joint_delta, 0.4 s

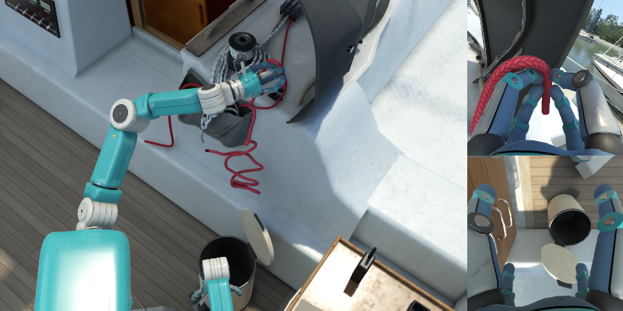R joints 104 25 -65 95 95 -98 2, 418 21 772, 0 0 -100, 0 100 0, 126, tips 0 -73 123, 72 0 123, 0 72 123, -72 0 123. L joints 151 81 -108 75 -126 47 32, 656 478 1266, 95 32 5, 10 -41 91, 13, tips 0 15 124, 12 0 124, 0 -11 124, -15 0 124. Torso joints 187. Camera 376 -470 2248, 9 56 -82, 99 -13 2

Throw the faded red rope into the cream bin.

R499500499501499501500500 L531401520315583466373487t500465473i459500458m500541457r543500458 T501
